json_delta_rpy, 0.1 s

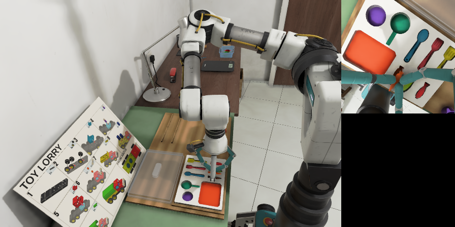R 331 72 28, 0 0 -100, 9 -100 0, 6, tips 0 -11 167, 8 6 167, -6 5 168. Camera 255 610 699, 30 -76 -58, -95 -30 -9

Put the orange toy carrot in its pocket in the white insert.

{"arm": {"position": {"x": -0.3, "y": -0.4, "z": -6.1}, "rotation": {"roll": 0.0, "pitch": 0.0, "yaw": -0.2}, "grip": 0.00}}
